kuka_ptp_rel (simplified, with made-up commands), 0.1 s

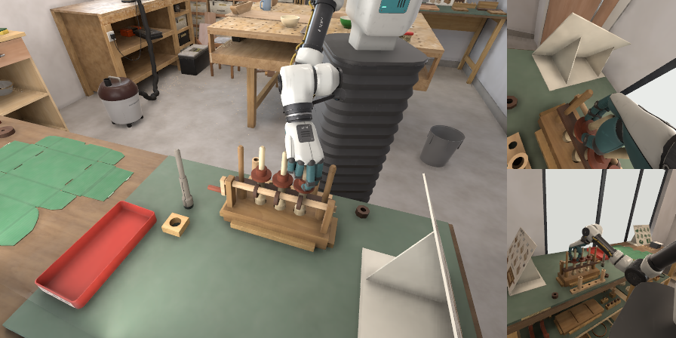R joints 25 16 92 22 -81 -9, 561 -308 176, 1 0 -100, 98 19 1, 22, tips 15 28 125, 24 64 126, 6 66 126, -10 42 59, -22 41 54. Torso joints 447. Base. Camera 1037 -431 607, -76 0 -65, -1 100 1

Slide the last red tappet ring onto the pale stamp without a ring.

GRIP(27.8)
SET_thumb({thumb_x 0.0, thumb_y -2.1, thumb_z 0.2})
SET_index({index_x 0.1, index_y 2.4, index_z 0.8})
SET_middle({middle_x 0.0, middle_y 2.5, middle_z 0.6})
